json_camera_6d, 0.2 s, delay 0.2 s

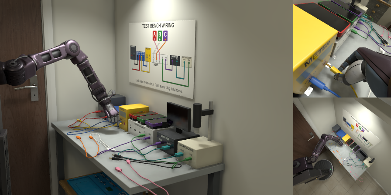R -160 140 1797, 17 87 46, 56 29 -77, 1, tips 14 29 105, 13 48 106, 5 38 53, -9 36 47, -18 35 43. Base. Camera 523, 0 -98 -19
{"arm": {"position": [-0.160, 0.140, 1.797], "rotation": [0.810, -0.387, 0.441, 0.562, 0.295, -0.773], "gripper": 0.001, "thumb": [0.014, 0.029, 0.105], "index": [0.013, 0.048, 0.106], "middle": [0.005, 0.038, 0.053], "ring": [-0.009, 0.036, 0.047], "little": [-0.018, 0.035, 0.043]}, "base": [0.000, 0.000, 0.000]}

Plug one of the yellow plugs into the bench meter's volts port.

{"arm": {"position": [-0.158, 0.139, 1.800], "rotation": [0.795, -0.395, 0.461, 0.585, 0.295, -0.755], "gripper": 0.000, "thumb": [0.014, 0.040, 0.101], "index": [0.015, 0.037, 0.102], "middle": [0.005, 0.038, 0.052], "ring": [-0.009, 0.036, 0.047], "little": [-0.018, 0.034, 0.044]}, "base": [0.000, 0.000, 0.000]}
